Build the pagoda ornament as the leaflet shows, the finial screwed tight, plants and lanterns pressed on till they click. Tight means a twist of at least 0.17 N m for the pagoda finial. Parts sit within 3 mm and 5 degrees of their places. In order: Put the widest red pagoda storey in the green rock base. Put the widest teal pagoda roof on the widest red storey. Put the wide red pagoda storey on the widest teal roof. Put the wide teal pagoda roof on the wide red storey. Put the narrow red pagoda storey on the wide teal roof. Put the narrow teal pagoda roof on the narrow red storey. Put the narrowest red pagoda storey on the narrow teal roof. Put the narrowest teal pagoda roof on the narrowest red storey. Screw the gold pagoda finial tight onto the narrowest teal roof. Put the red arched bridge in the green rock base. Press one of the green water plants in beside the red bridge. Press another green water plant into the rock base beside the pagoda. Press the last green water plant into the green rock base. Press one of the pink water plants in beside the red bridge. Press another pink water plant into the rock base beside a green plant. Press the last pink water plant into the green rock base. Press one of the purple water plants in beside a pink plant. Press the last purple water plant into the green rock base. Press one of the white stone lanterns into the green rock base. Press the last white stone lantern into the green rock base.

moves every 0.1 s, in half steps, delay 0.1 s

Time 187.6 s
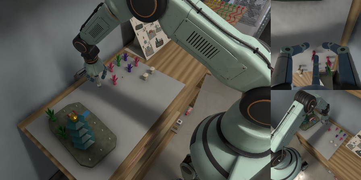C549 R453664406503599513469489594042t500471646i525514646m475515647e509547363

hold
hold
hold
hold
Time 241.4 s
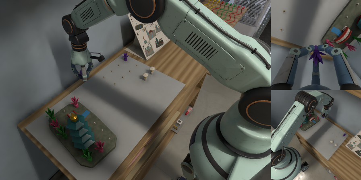C549 R435651395494599489443487419012t500488646i512507646m487508646e506550363

R416534418498482502500
R424548425500494502500
R429562430
R451568450
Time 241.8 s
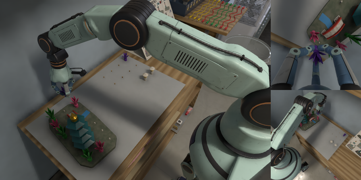C549 R418661378494599488451487414012t500488646i512507646m487508646e496566355

R471572473
R485558488
R496534498
R500518502
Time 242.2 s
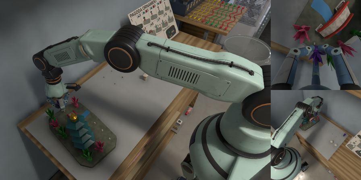C549 R414673374494599488451486414012t500488646i512507646m487508646e493577353

R502510502
hold
hold
hold
R502502500504500500500
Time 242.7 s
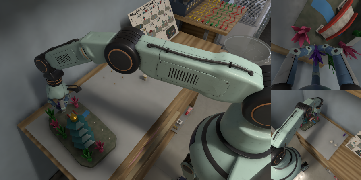C549 R414675374494599488451486414012t500488646i512507646m487508646e493579353

R504506502506500499500
R504508500506500499500
R502510500
R500510500
